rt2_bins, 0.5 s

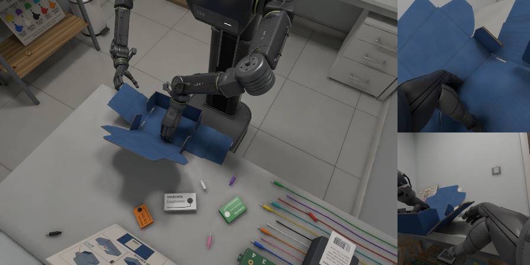R 416 -234 830, 25 85 -47, 87 1 49, 63, tips 13 1 104, 18 77 105, 3 77 105, -11 78 102, -23 78 91. L 493 16 817, 0 0 -100, -100 -3 0, 81, tips 13 11 103, 17 -88 105, 3 -89 106, -10 -90 102, -23 -88 86. Base. Camera 921 375 1740, -44 -23 -86, -51 86 3

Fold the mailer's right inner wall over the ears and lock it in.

0 125 134 127 139 142 116 57 128 128 128 128 128 128 128 128 128 128 128 128 128 128 128 122 141 129 129 129 126 0 128 128 128 128 128 128 128 128 128 128 128 128 128 128 128 128 128 128
